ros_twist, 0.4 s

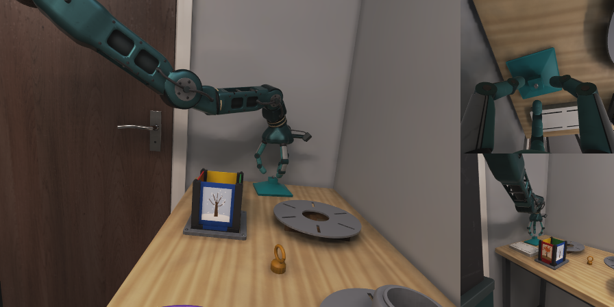R 683 142 69, 0 -1 -100, -85 -52 0, 49, tips 0 -33 153, 29 17 152, -28 16 152. Base. Camera 302 -603 275, 29 94 -19, 96 -28 7

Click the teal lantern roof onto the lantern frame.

twist: {linear: {x: -0.005, y: 0.008, z: -0.024}, angular: {x: 0.01, y: 0.02, z: 0.04}}
gripper: {position: 0.049}
thumb: {thumb_x: 0.000, thumb_y: 0.000, thumb_z: 0.000}
index: {index_x: 0.000, index_y: 0.000, index_z: 0.000}
middle: {middle_x: 0.000, middle_y: 0.000, middle_z: 0.000}
cmd_vel: {linear: {x: 0.000, y: 0.000}, angular: {z: 0.000}}
